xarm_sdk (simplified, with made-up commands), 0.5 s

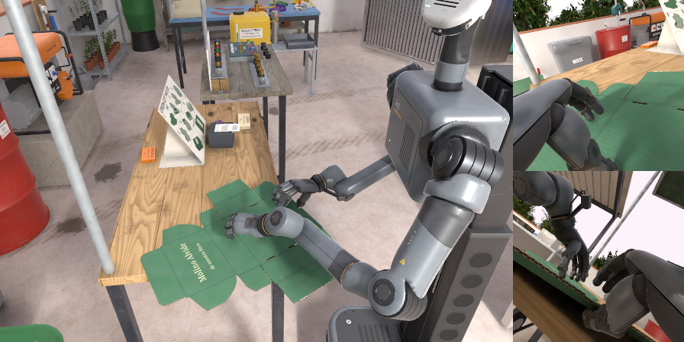R 417 -152 842, 67 38 -63, 55 31 77, 39, tips 20 25 122, 27 80 125, 6 80 124, -16 80 121. L 548 -42 839, 13 -49 -86, -97 10 -21, 67, tips 13 2 122, 27 -81 124, 6 -81 125, -16 -81 121. Base. Camera 452 848 1655, 5 -83 -55, -100 -4 -3
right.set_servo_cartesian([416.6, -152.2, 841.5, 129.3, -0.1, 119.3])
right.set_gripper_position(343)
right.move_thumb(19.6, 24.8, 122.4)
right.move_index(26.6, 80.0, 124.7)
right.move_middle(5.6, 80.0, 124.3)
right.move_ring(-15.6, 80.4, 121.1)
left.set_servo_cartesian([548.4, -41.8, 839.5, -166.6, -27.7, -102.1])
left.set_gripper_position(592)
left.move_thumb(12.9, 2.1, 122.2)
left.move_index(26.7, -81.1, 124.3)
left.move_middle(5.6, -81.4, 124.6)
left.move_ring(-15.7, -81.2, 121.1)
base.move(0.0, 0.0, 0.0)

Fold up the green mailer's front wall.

right.set_servo_cartesian([416.1, -151.3, 840.3, 129.5, -0.2, 119.3])
right.set_gripper_position(448)
right.move_thumb(16.2, 13.4, 123.5)
right.move_index(26.3, 80.2, 124.7)
right.move_middle(5.6, 79.3, 124.7)
right.move_ring(-16.1, 81.1, 121.1)
left.set_servo_cartesian([547.0, -43.0, 816.9, -166.4, -27.7, -102.2])
left.set_gripper_position(444)
left.move_thumb(17.1, -14.8, 123.6)
left.move_index(26.6, -81.0, 124.3)
left.move_middle(5.6, -81.1, 124.6)
left.move_ring(-16.0, -80.7, 121.1)
base.move(-0.1, 0.0, 0.0)
